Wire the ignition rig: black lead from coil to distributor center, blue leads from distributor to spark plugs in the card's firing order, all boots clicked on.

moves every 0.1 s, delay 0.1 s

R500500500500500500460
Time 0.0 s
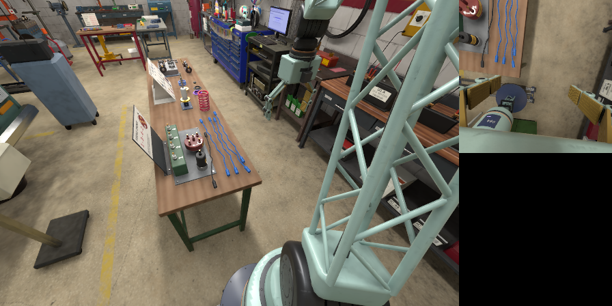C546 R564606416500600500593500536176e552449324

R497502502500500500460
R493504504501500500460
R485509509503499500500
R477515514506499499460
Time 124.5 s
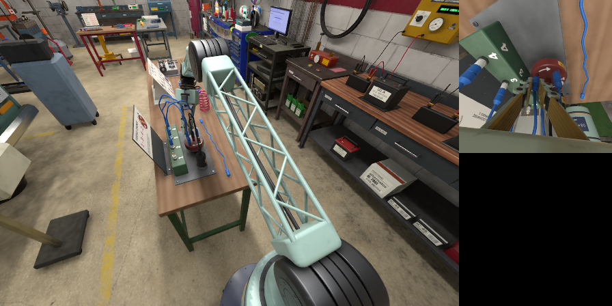C546 R435662456493583445599500487018e484545402

R500484500
R500484501
R500487501
R500492500
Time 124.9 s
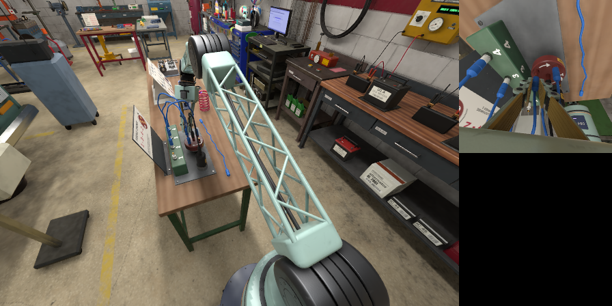C546 R435657457493584446599500487018e484542401

hold
hold
hold
R500505500
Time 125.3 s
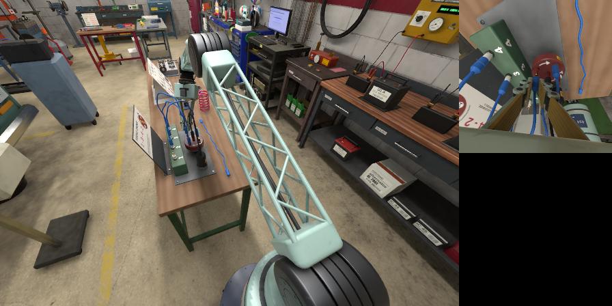C546 R435654457493584446599500487018e484541401

R500509500499500500500
R500512499
R500512500
R500511500
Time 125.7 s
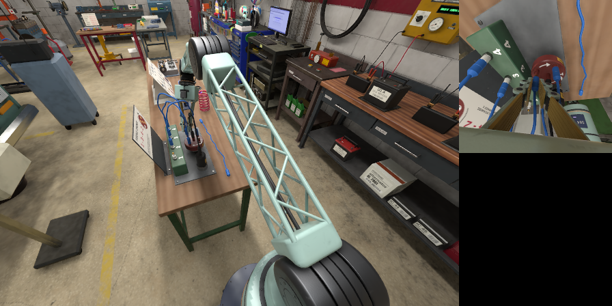C546 R435657457493583445599500487018e484544402

R500511500
R500510500
R500511500
R500514499
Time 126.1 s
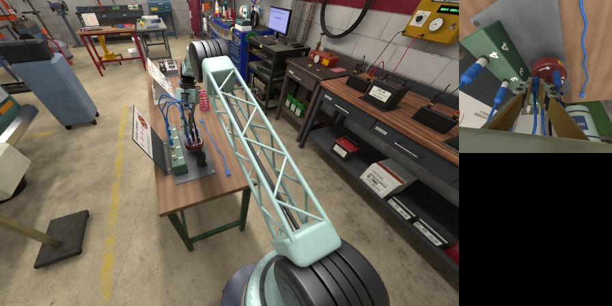C546 R435661457493583445599500487018e484546403

R500517499
R500520499
R500522499
R500517499501500500500
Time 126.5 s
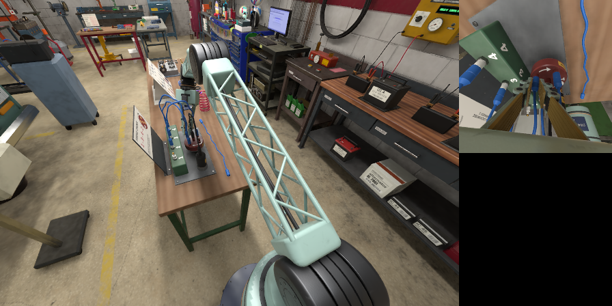C545 R434662457493583444599500487018e483548404

R499511499501500500507
R499506499
R500502500
R500500500
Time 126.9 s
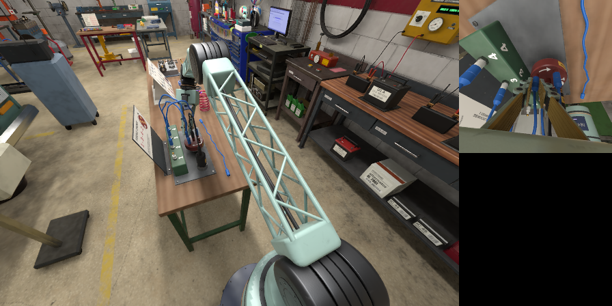C546 R435662457492583444599500487018e484547404

R500498500
hold
hold
R500498500500500500510
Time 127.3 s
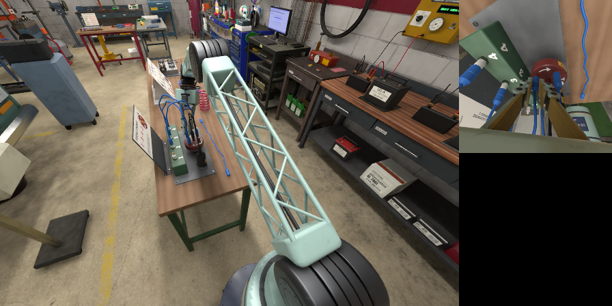C546 R435662456493583445599500487018e484546403

R500498500500500500509
hold
hold
hold
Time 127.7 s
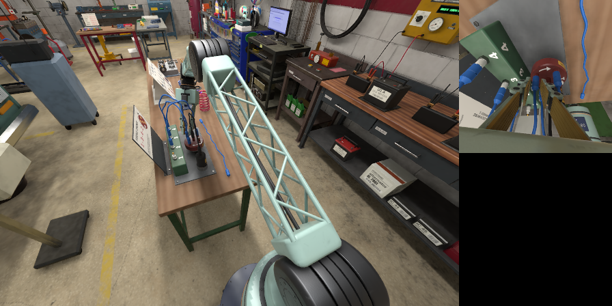C546 R435661457493583445599500487028e484545403

hold
R500496504
R500490510
R502480521502500501500
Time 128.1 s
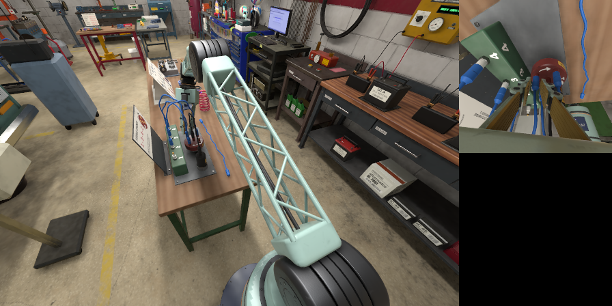C546 R435660458493583445599500487028e484546403

R504471531504499502500
R509463538507498503500
R515462539510497503500
R528466530509498502503
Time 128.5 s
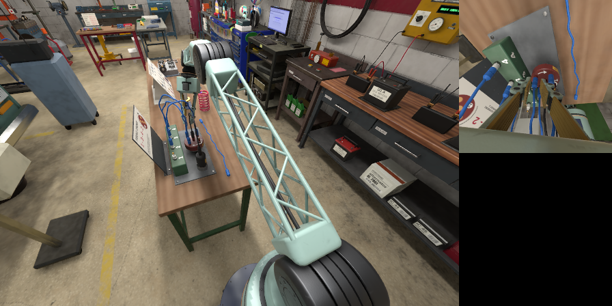C546 R437648470491587451599504489028e487548404

R543477515505498501500
R552491498500498499500
R554501483497498498500
R550508472495497497500
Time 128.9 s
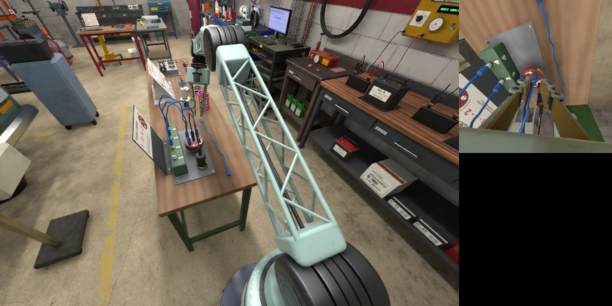C546 R455640474492589455600505492031e496537404

R547513465493496496500
R543515461492495495500
R540515457492494496500
R536514454491493496500
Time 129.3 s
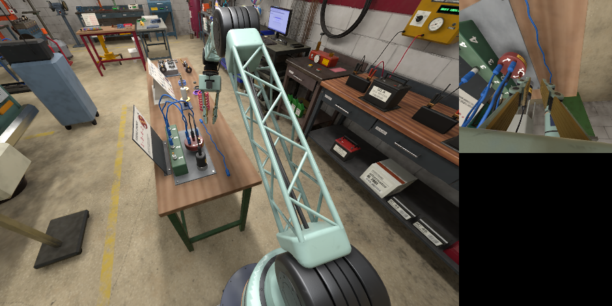C546 R471645462496586448600502496031e504526401

R531513451491493496500
R526514448491492497500
R524514446491491497500
R521517446490491497500
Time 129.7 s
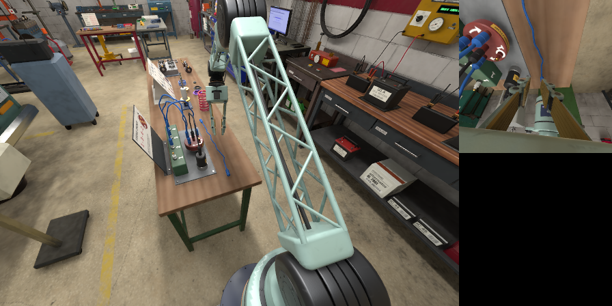C546 R486651440504579438600499506031e507519398

R518521447489491497500
R516525448489490498500
R513529450489490499500
R510535454490491499500
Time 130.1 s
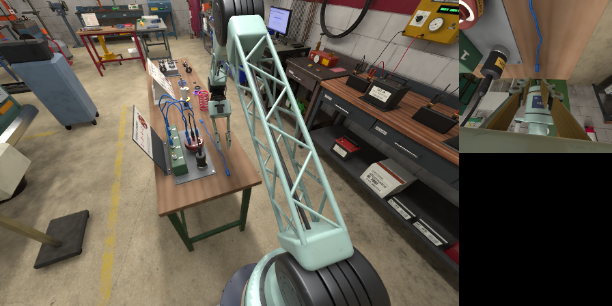C546 R493659421513571431599499517031e505518397

R508541458491492499500
R506538468494494499500
R503532481497497499500
R501519492
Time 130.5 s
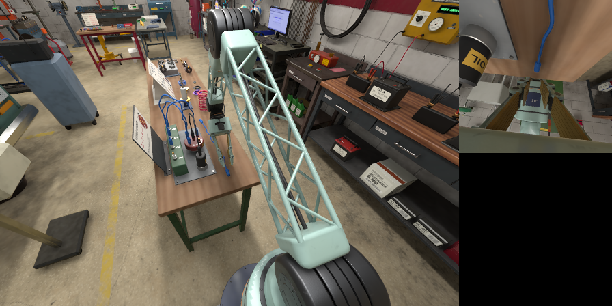C546 R497675403521561424596501528031e500527400

R500509498
hold
hold
hold
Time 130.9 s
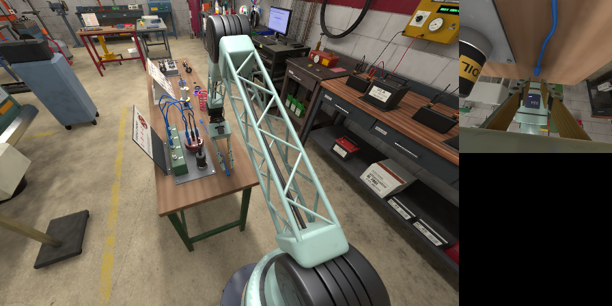C546 R497679402522561424596500528031e499531402

R500504500499501500500
R500510501497501499500
R500516501496501499500
R500519501497501499500
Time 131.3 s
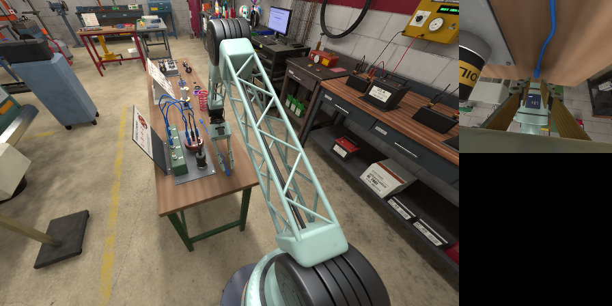C546 R497682402522559422596500527031e499533403

R500515501
R500510500
R500504500
hold
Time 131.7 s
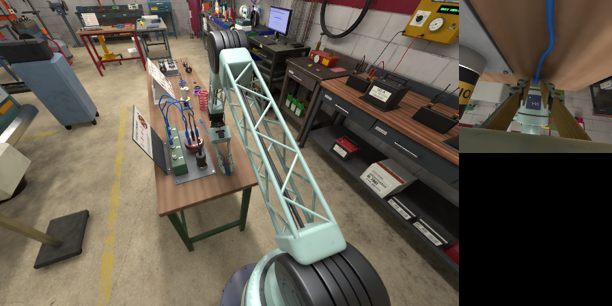C546 R497687403521557421597500526031e499541406

hold
R500500500500500500470
R500500500
hold
